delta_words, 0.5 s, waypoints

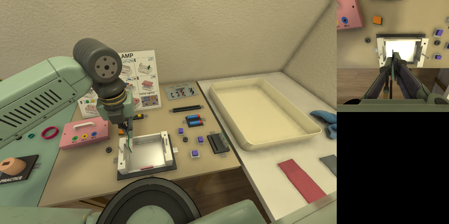R -136 370 244, 1 100 0, 98 -1 18, 3. Base. Camera 546, 0 75 66, 100 0 0

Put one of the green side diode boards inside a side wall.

R left 41 down 43 near 7 tipaway 0 close 3 B500500500
